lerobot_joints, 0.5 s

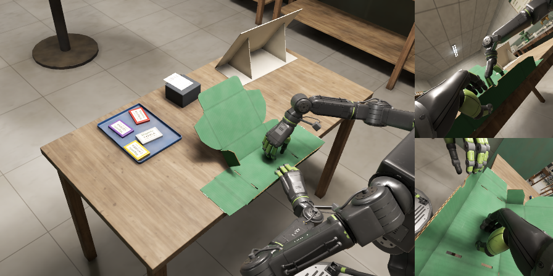R joints 54 27 -59 85 75 -72 -37, 489 -57 819, -1 -10 -100, 13 99 -10, 30, tips 15 24 125, 21 69 125, 4 69 125, -12 70 121, -28 72 109. L joints 39 55 -96 133 -57 -53 100, 364 59 867, 61 -39 -69, -58 37 -73, 36, tips 15 -21 125, 21 -72 126, 4 -72 126, -12 -73 122, -28 -75 109. Torso joints 401. Base. Camera -57 936 1921, 50 -53 -69, -70 -71 5
{"right_j1.pos": 53.7, "right_j2.pos": 26.9, "right_j3.pos": -59.4, "right_j4.pos": 85.3, "right_j5.pos": 75.2, "right_j6.pos": -71.9, "right_j7.pos": -37.2, "right_grip.pos": 31, "right_thumb_x.pos": 14.9, "right_thumb_y.pos": 24.1, "right_thumb_z.pos": 124.6, "right_index_x.pos": 21.2, "right_index_y.pos": 68.5, "right_index_z.pos": 124.8, "right_middle_x.pos": 4.1, "right_middle_y.pos": 69.3, "right_middle_z.pos": 125.1, "right_ring_x.pos": -12.3, "right_ring_y.pos": 70.1, "right_ring_z.pos": 121.4, "right_little_x.pos": -27.7, "right_little_y.pos": 71.5, "right_little_z.pos": 109.5, "left_j1.pos": 38.5, "left_j2.pos": 54.9, "left_j3.pos": -96.1, "left_j4.pos": 133.1, "left_j5.pos": -56.7, "left_j6.pos": -53.2, "left_j7.pos": 100.2, "left_grip.pos": 37, "left_thumb_x.pos": 14.6, "left_thumb_y.pos": -21.2, "left_thumb_z.pos": 124.7, "left_index_x.pos": 21.3, "left_index_y.pos": -71.7, "left_index_z.pos": 125.6, "left_middle_x.pos": 4.2, "left_middle_y.pos": -71.8, "left_middle_z.pos": 125.6, "left_ring_x.pos": -12.4, "left_ring_y.pos": -72.8, "left_ring_z.pos": 121.6, "left_little_x.pos": -27.6, "left_little_y.pos": -74.6, "left_little_z.pos": 109.3, "t1.pos": 400.9, "forward.pos": 0.0, "left.pos": 0.0, "turn_left.pos": 0.0}

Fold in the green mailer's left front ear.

{"right_j1.pos": 53.5, "right_j2.pos": 26.9, "right_j3.pos": -59.8, "right_j4.pos": 84.9, "right_j5.pos": 74.8, "right_j6.pos": -71.9, "right_j7.pos": -37.3, "right_grip.pos": 31, "right_thumb_x.pos": 14.7, "right_thumb_y.pos": 24.1, "right_thumb_z.pos": 124.0, "right_index_x.pos": 21.6, "right_index_y.pos": 69.3, "right_index_z.pos": 125.9, "right_middle_x.pos": 4.2, "right_middle_y.pos": 69.1, "right_middle_z.pos": 124.9, "right_ring_x.pos": -12.2, "right_ring_y.pos": 70.0, "right_ring_z.pos": 121.3, "right_little_x.pos": -27.8, "right_little_y.pos": 71.5, "right_little_z.pos": 109.5, "left_j1.pos": 42.7, "left_j2.pos": 71.2, "left_j3.pos": -92.3, "left_j4.pos": 130.9, "left_j5.pos": -63.2, "left_j6.pos": -34.8, "left_j7.pos": 117.4, "left_grip.pos": 89, "left_thumb_x.pos": 14.6, "left_thumb_y.pos": 3.5, "left_thumb_z.pos": 124.7, "left_index_x.pos": 21.3, "left_index_y.pos": -96.9, "left_index_z.pos": 125.6, "left_middle_x.pos": 4.2, "left_middle_y.pos": -96.9, "left_middle_z.pos": 125.0, "left_ring_x.pos": -12.5, "left_ring_y.pos": -97.8, "left_ring_z.pos": 122.1, "left_little_x.pos": -27.7, "left_little_y.pos": -96.6, "left_little_z.pos": 106.4, "t1.pos": 401.5, "forward.pos": 0.1, "left.pos": 0.0, "turn_left.pos": 0.0}
